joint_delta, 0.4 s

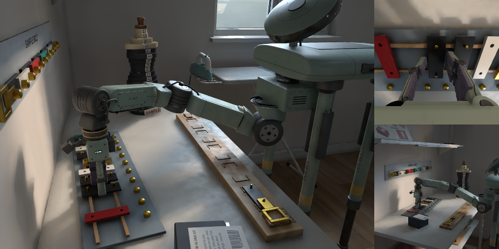R joints 15 111 -91 59 -72 100 39, 834 170 39, 0 0 -100, 11 -99 0, 46. Torso joints 448. Base. Camera 809 947 514, -26 -89 -37, -96 27 2

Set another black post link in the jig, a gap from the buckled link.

R501497499504499496502500 B500500500
